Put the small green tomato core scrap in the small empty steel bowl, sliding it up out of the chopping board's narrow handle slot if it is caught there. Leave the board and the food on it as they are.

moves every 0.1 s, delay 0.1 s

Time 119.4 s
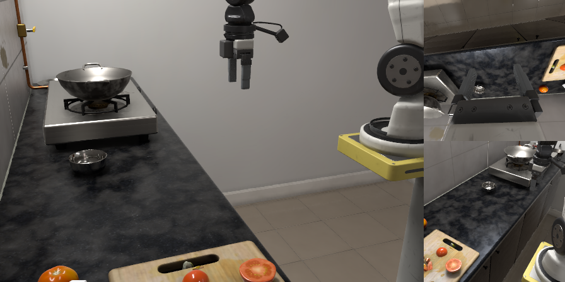C520 R512553487500600500532500405068

hold
R498502494500497500500
R496506485500493500492
R493511472500487500500
R489515460500481500494
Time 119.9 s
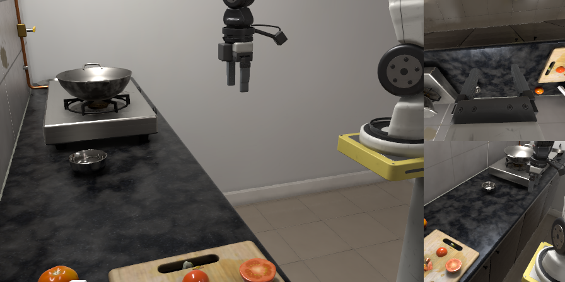C520 R511555483500600500539500408060

R487518453500478500500
R487519451500476500494
R486519450500476500500
R486519449499476500495
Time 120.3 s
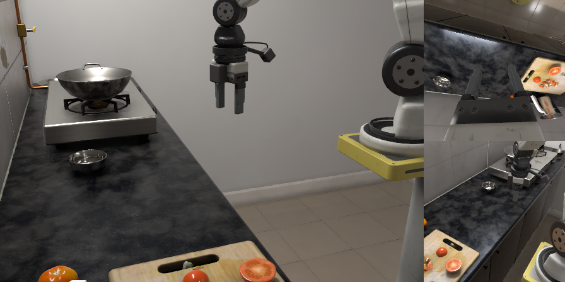C520 R505563462500600501567501426048

R486519449499476500500
R486519450499476500494
R486519450500475500500
R486520449500475501494
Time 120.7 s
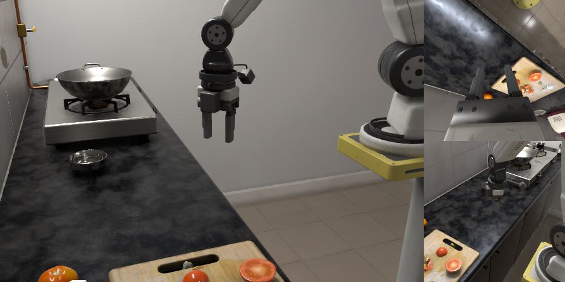C520 R499571440501600500589500455037

R486520449499476501500
R485519450499476500500
R485519450500476500500
R486519449500476500500
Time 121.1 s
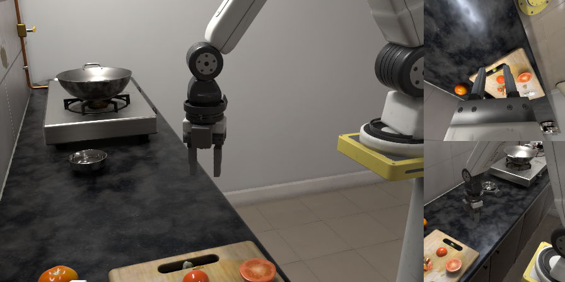C520 R493580418500600500599500490031

R487524452499476500500
R488531458499476500500
R492534470500481500500
R495534484500487500500
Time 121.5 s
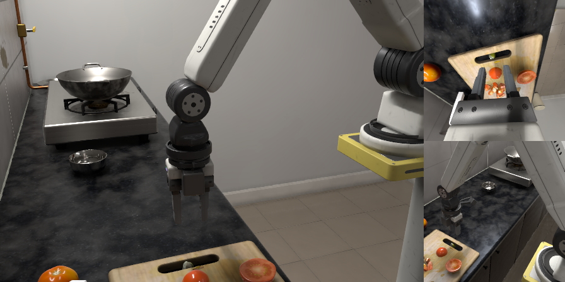C520 R488591399500600500597500525031

R498527494499493500500
R500518499
R500509500
hold
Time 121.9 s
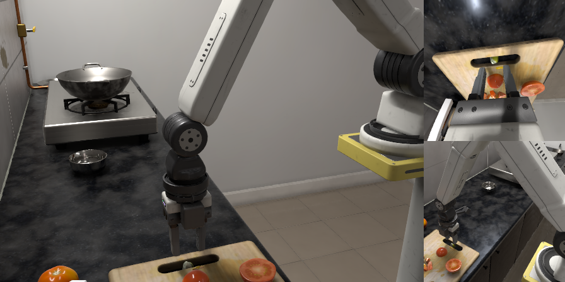C520 R487602396500600500594500534031

hold
R500500501
R500506501
R500512501
R500514501
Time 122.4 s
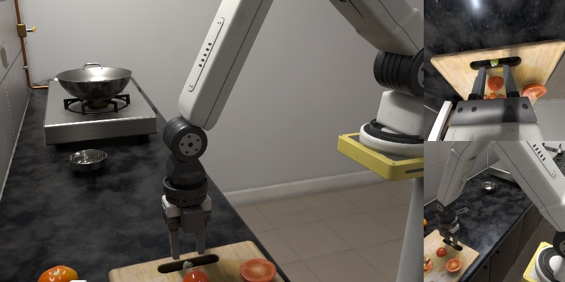C520 R487604396500600500594500534031

R500514501
R499512500
R500510500
R500506500
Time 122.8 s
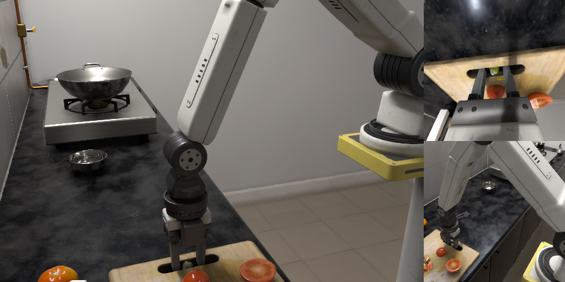C520 R487609396500600500594500534031

hold
hold
R500499500500500500497
hold
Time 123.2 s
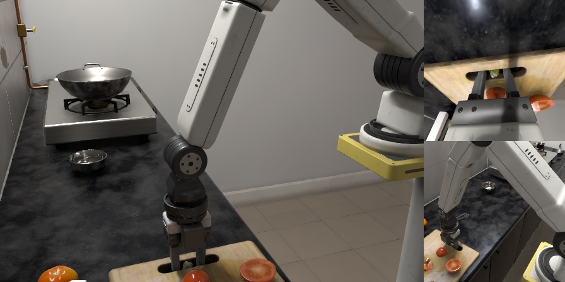C520 R487610396500600500594500534031

R500500500500500500497
hold
R500500500500500500497
hold
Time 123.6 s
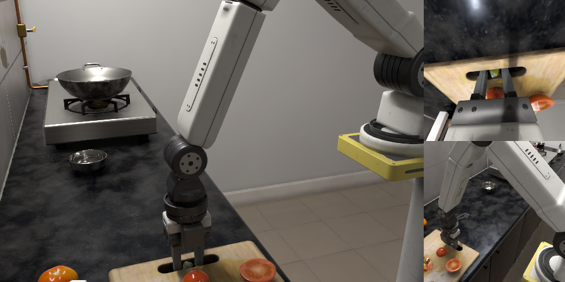C520 R487610396500600500594500534023

R500500500500500500497
hold
R500500500500500500497
hold
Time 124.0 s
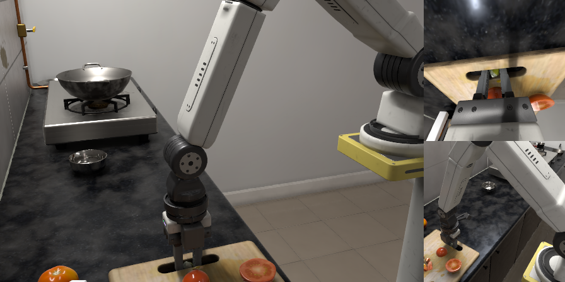C520 R487610396500600500594500534018

R500500500500500500497
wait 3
R500493500
R500484500
R499474502
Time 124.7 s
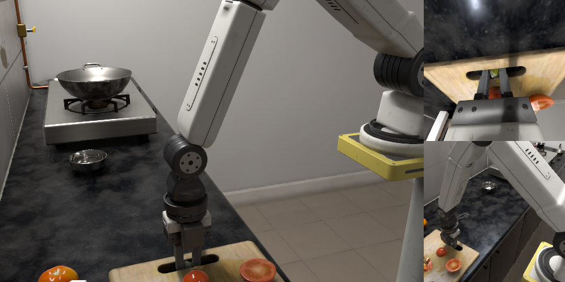C520 R487609396500600500594500534017

R496469506501499501500
R486472519502497502500
R477479533502495503500
R471489542502494504500
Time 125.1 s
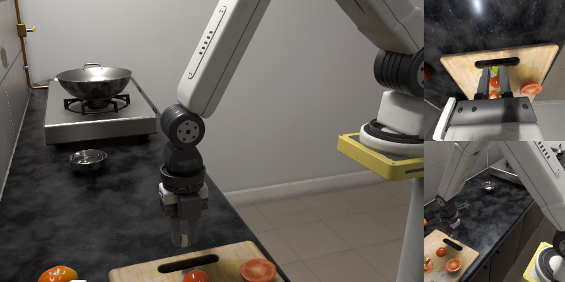C520 R484597400499600501593501535017

R469496546503494504500
R468500546503494504500
R468500546503494504500
R469500546503494505500
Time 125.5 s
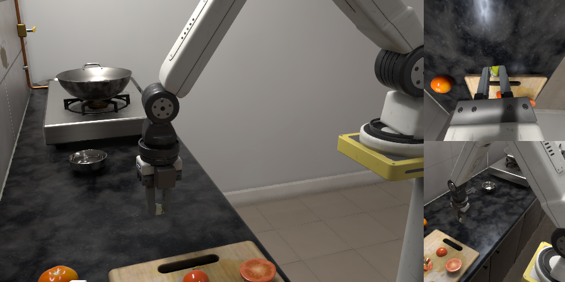C520 R471594419493600504590505544017

R469500546503494505500
R468500546503495504500
R468500546503495504500
R469500546503494505500
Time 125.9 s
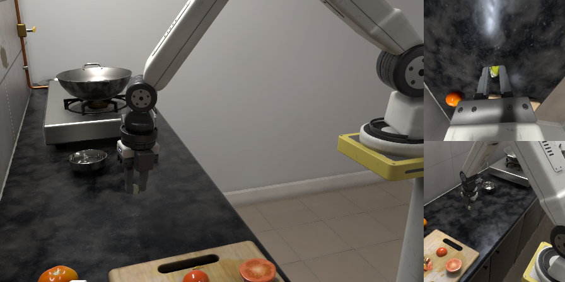C520 R458594439486599507585508552017

R469500545503494505500
R468500545503494504500
R468499546503494504500
R469499546503494504500
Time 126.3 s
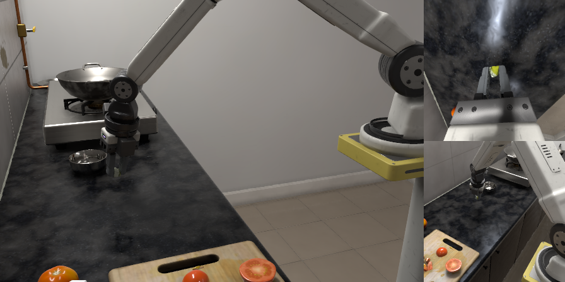C520 R444594459479597510580511559017

R469500545503494505500
R468500545503495505500
R469500545503495504500
R473501540502496503500
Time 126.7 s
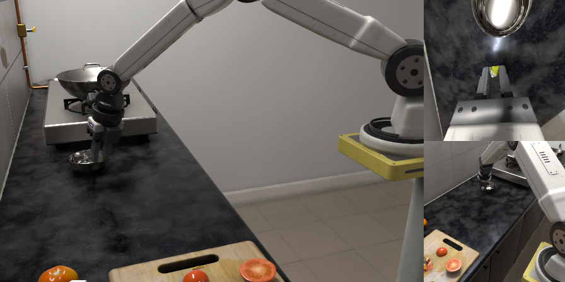C520 R430594479472595512573514567017

R477503534501497502500
R480504528
R484505522
R489504515501500501500
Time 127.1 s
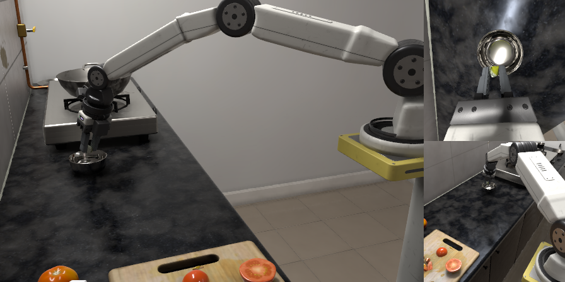C520 R420595494469594512570514570017

hold
hold
hold
hold
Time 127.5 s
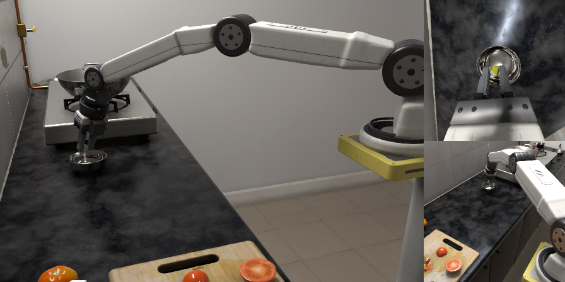C520 R417597498468594513570514570017

R500507500
R501516500
R501522499
R500522499
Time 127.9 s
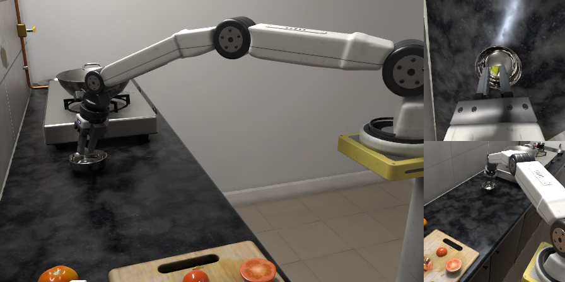C520 R417600498468594513570514570017

R500518500
R500513500
R500507500
hold
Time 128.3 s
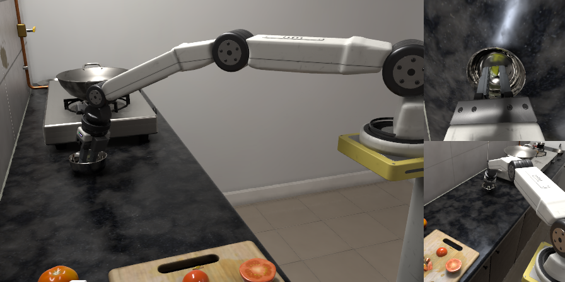C520 R417607498468594513570514570017

hold
R500499500500500500510
hold
R500500500
